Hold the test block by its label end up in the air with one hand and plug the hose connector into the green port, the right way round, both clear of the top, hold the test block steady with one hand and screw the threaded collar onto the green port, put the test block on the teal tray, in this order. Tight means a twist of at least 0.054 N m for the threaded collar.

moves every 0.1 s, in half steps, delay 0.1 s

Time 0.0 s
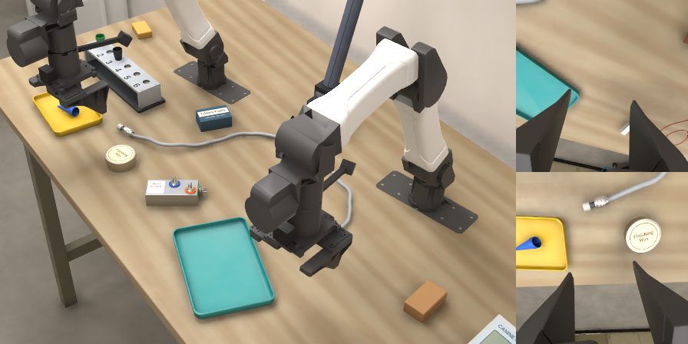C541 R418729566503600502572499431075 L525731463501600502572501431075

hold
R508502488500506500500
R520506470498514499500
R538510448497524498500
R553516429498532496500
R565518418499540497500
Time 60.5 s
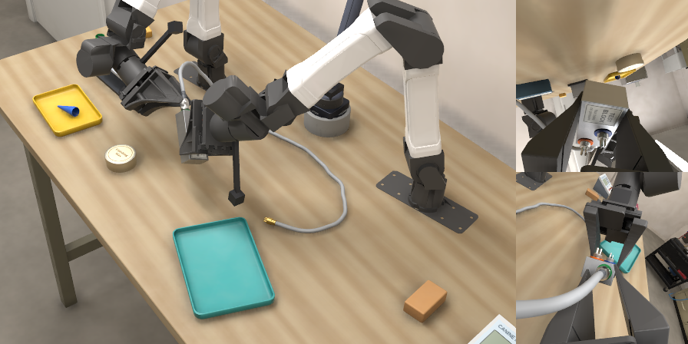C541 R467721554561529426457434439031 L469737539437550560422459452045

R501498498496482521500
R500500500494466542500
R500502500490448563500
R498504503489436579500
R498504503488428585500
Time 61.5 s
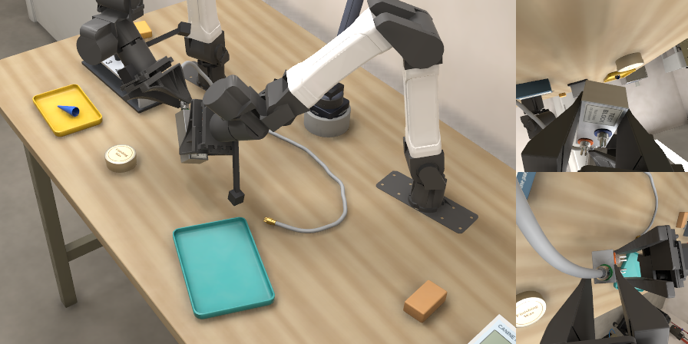C541 R466722555547582468575444465031 L469737539437549560422459452045

R493492500483430589500
R494496501486428588500
R494498501487430589500
R494498501490430589500
R494496501487430589500
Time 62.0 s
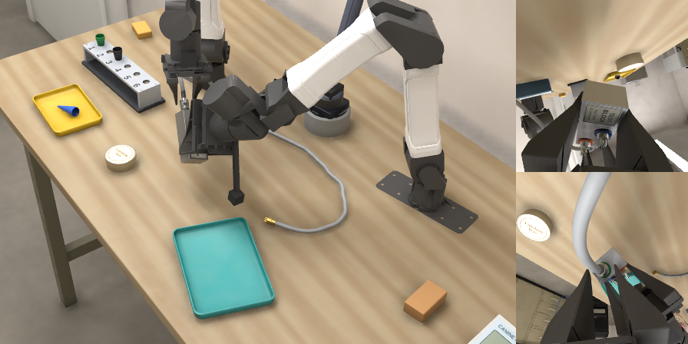C541 R465721555494595470596513524031 L469737539437549560422459452045

R496496500488430588500
R496496500488430588500
R497494498488432588500
R497496501489436583500
R498496503491440577500
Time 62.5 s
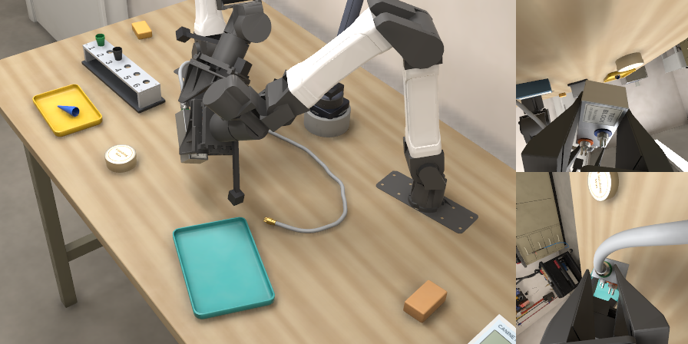C541 R464721554455570444533571562031 L469737539437549560422459452045

R498498503491450566500
R497498505492462552483
R497498505495478533500
hold
R499494502498500503495
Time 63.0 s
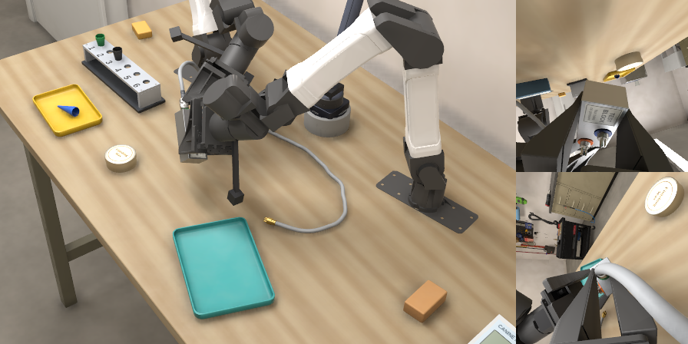C541 R464721554454542422471575559017 L468737539437549560422459452045

hold
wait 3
R501498498501516479500
R502502497506534454500
R505502496510552430500
R507502497508564417500
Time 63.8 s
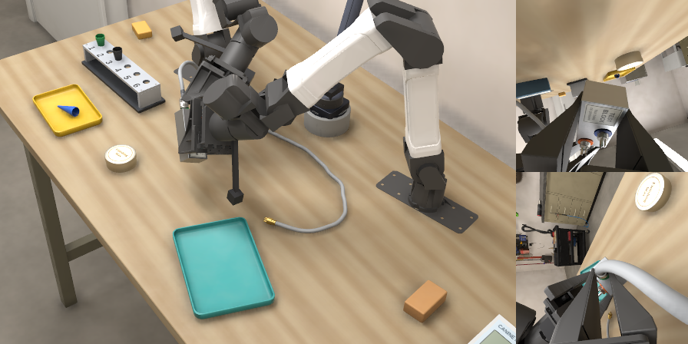C541 R463721555451557434502577564017 L468737539437549560422459452045

R509504497508570410500
R510504495508572407500
R512504493509572406500
R512504493508572407500
R513504492508572407500
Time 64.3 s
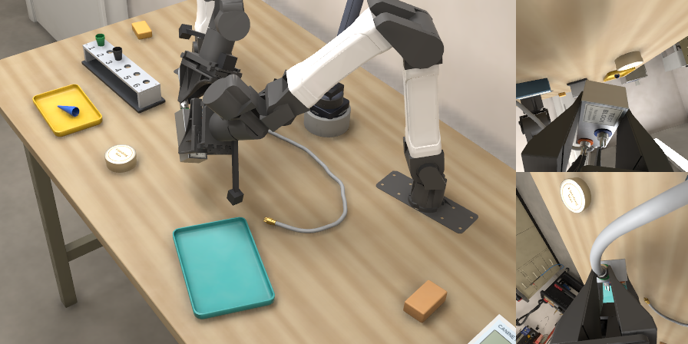C541 R464721556476591466583537542017 L468737539437549560422458453045

R512504489507572409500
R510502488508574407500
R509500487508574410500
R509502489511574409500
R507504493511574409500
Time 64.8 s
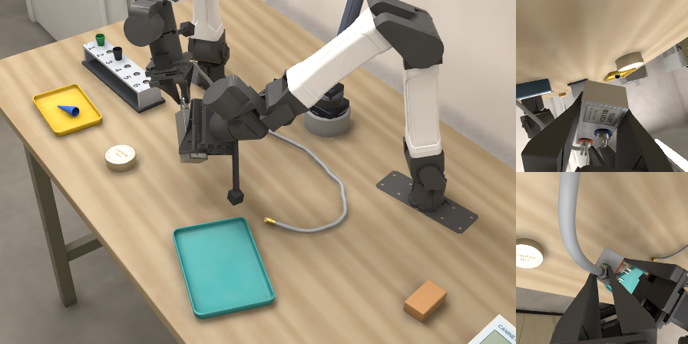C541 R465721556525593474595472490017 L468737539437549560422459453045

R507502493511574409500
R504502491511574409500
R504498491511572409500
R504496493510570411500
R504496493508566417500
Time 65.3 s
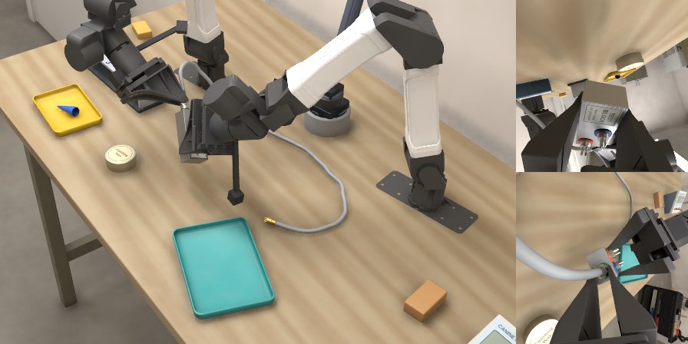C541 R466721555564557449520424439017 L468737539437549560422459453045

R503496495507562423500
R503494495505552437500
R502494497503538452500
R503492499500522471500
R504492500
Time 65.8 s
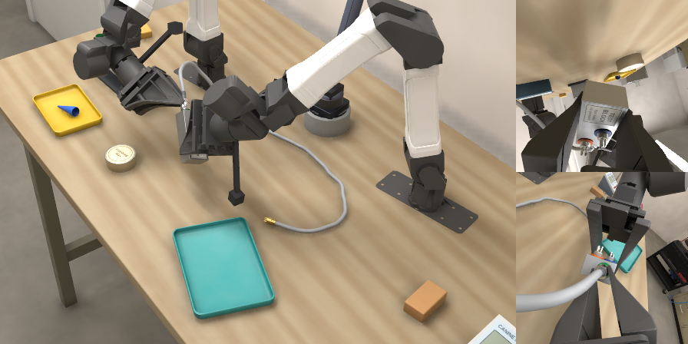C541 R466722554560531426458434438016 L469738539438550560422459453045

hold
hold
R506488502494496498515
R509486501493496496500
hold
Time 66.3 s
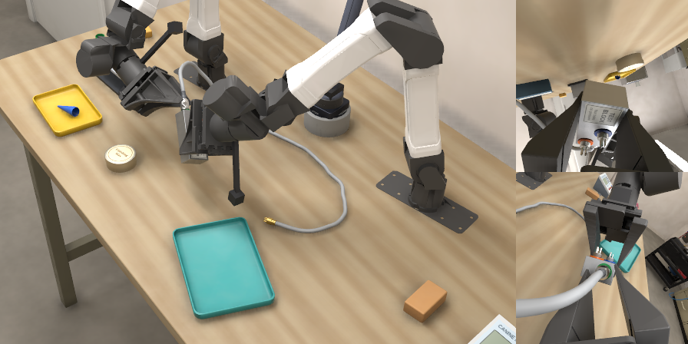C541 R466721554560530426457434438031 L469737539437550560422459453045

R504492500496496502500
R502496501496482521500
R498498499493464543500
R497502498489448564500
R501506503488436578500
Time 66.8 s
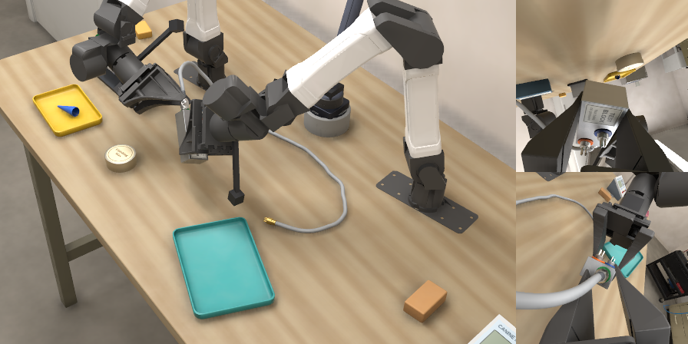C541 R467720554566542438488424436031 L469737539437549560422459452045

R501506503488428585500
R498504503488426588500
R496502502487428589500
R493500503486430591500
R493494500483430592500
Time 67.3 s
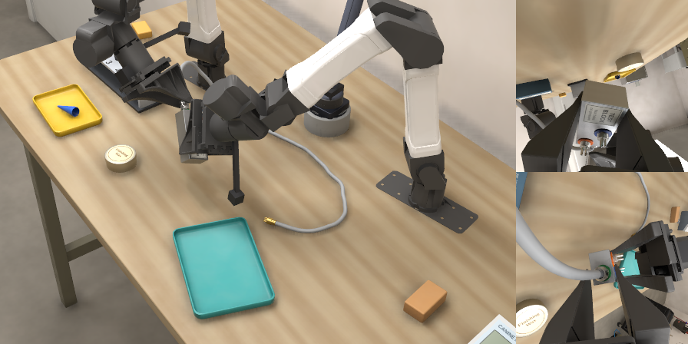C541 R467722555547582468575444464031 L469737539437549560422459452045

R492490497482430591500
R492494497485428590500
R491496499486428588500
R491498499487430587500
R492498502488430588500
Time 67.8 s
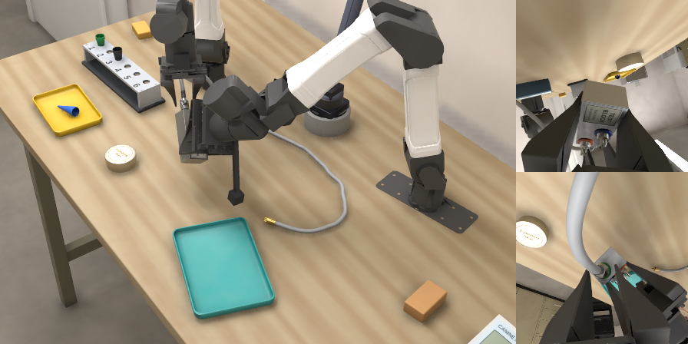C541 R465722555500596472598506519031 L469737539437549560422459452045

R493498500488430588500
R494496498487430589500
R494494498487430589500
R497494498488432588500
R497496501489436583500
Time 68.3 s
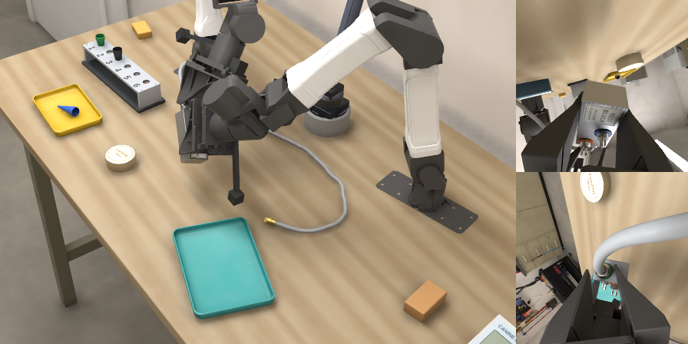C541 R464721554455570444533571562031 L468737539437549560422459453045

R497496501491442577500
R498496503493450567500
R498496503493462551482
R498498503495478530500
R498500503497492515500
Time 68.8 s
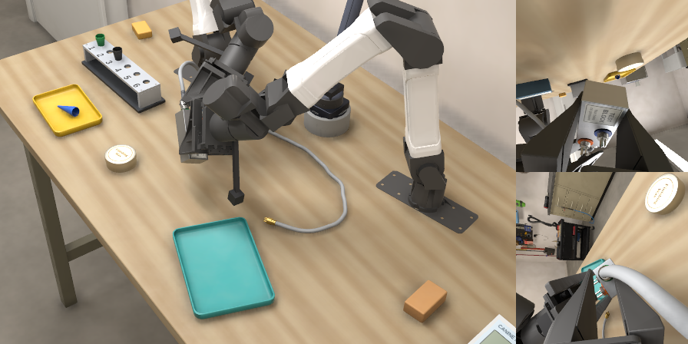C541 R463721554453544423474576560017 L468737539437549560422459452045

hold
hold
R500496500497500501495
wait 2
R502500497501516479500
R505502496506534454500
R508504495510552430500
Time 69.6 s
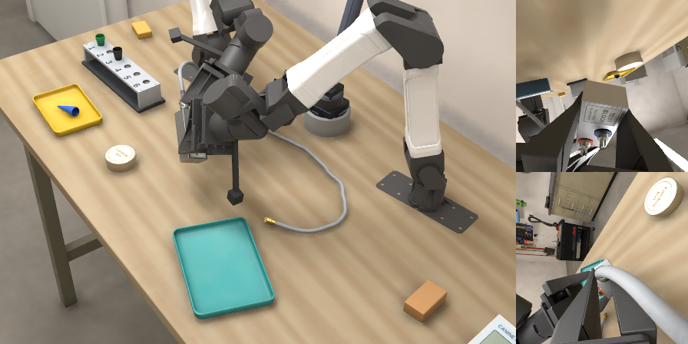C541 R463721554451547426481577561016 L468737539437549560422459452045

R509504497508560417500
R510504495508568410500
R513504494506570406500
R516504494506572406500
R517502492506572406500
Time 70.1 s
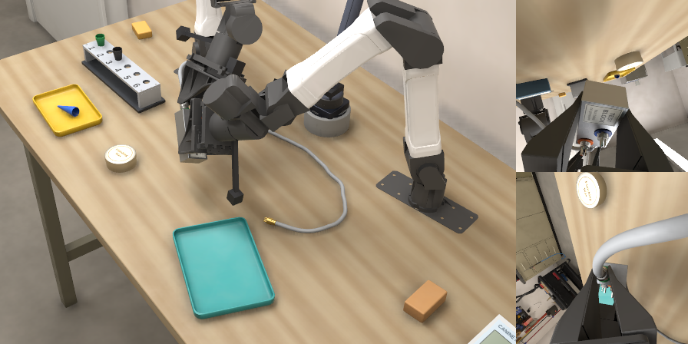C541 R463722555467586461570550551016 L468737539437549560422458453045

R516502489506572406500
R515500488506574406500
R513498487505576408500
R511496486507576409500
R509498489509576408500
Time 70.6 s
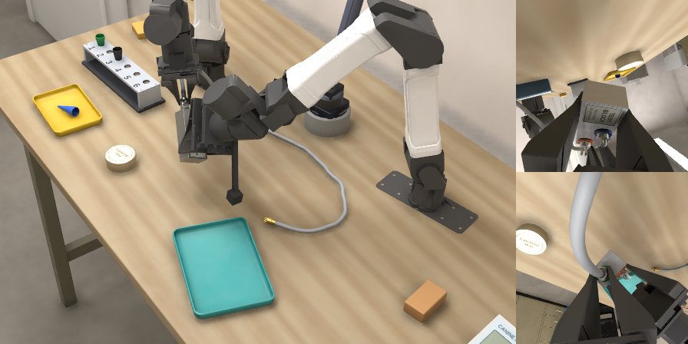C541 R465722556514596475599486503016 L468737540437549561422458453045

R508500491512576408500
R507500490513576411500
R503500488512574412500
R500498488512574412500
R499494490512574412500
